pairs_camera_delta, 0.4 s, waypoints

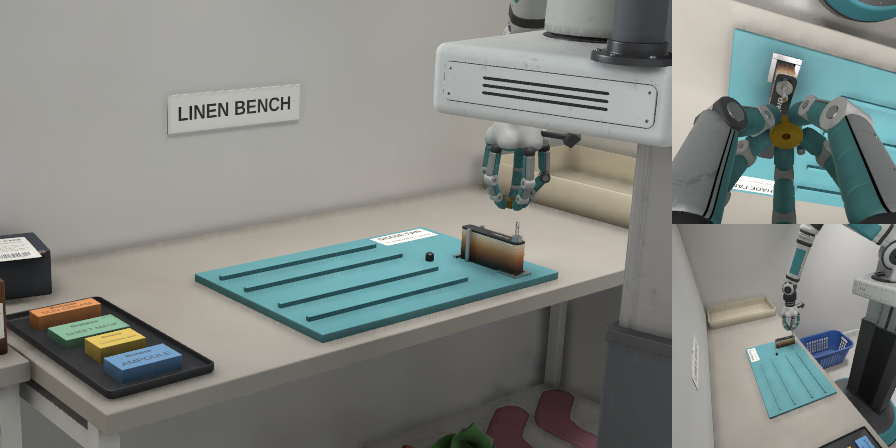R 295 -42 1876, -4 96 27, -100 -3 -1, 23, tips 0 -18 147, 18 -6 147, 12 17 146, -12 16 147, -17 -5 147. Camera 596, 3 -96 -27

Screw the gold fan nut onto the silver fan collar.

position x=+11 y=-2 z=-9 rotation rx=-0.3 ry=-0.3 rz=-0.5 grip=-15 thumb thumb_x=+0 thumb_y=+8 thumb_z=-4 index index_x=-10 index_y=+4 index_z=-5 middle middle_x=-6 middle_y=-8 middle_z=-5 ring ring_x=+8 ring_y=-8 ring_z=-5 little little_x=+9 little_y=+2 little_z=-4
